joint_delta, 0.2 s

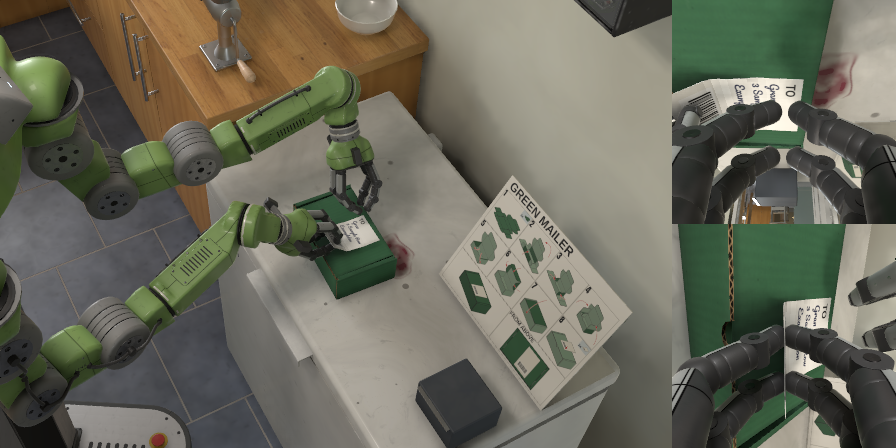R joints -49 5 61 36 5 -64 33, 557 280 94, 61 44 -67, 54 39 75, 0, tips 18 -4 146, 18 7 146, -18 6 146, -18 -5 145. L joints 29 23 58 26 79 -132 -124, 616 347 124, 23 -44 -87, 88 47 0, 3, tips 19 10 147, 18 -9 147, -18 -10 147, -18 10 147. Torso joints 705. Base. Camera 595 -882 1623, -1 62 -79, 100 5 2

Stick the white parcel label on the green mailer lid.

R500502500498502497500500t500511494i500483491m500485493r500512494 L475495486515479529497501t500500500i500500500m500500500r500501500 B500500500
